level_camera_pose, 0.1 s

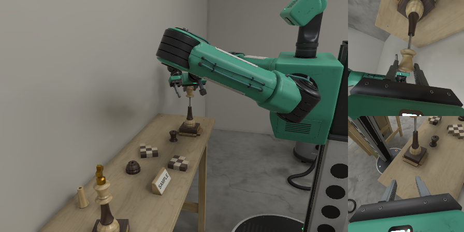R 48 407 1405, 29 70 -65, -92 0 -40, 50. L 70 322 1218, -15 65 75, -98 0 -20, 40. Camera 553, -1 36 93, 100 2 0
R512602601529570435408500460050 L517580554485565575402500480040

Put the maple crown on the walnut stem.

L517581555485565575402500480031
